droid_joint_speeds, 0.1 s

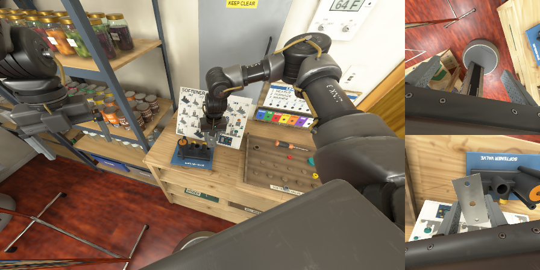R joints 104 29 -114 108 -69 5 1, 509 -214 1014, 3 1 -100, 24 97 2, 44. L joints 150 13 -140 116 -46 46 -165, 436 196 1232, -10 11 -99, 25 -96 -13, 110. Torso joints 818. Head -20 48. Camera 124 -28 1512, 63 -23 -74, -34 -94 0

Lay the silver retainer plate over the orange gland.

[-0.15, -0.54, 0.15, -0.68, -0.15, 0.18, 0.34, 0.69, -0.01, -0.01, 0.02, 0.01, 0.01, -0.01, 0.03, 0.00, 0.007, 0.00, 0.00]
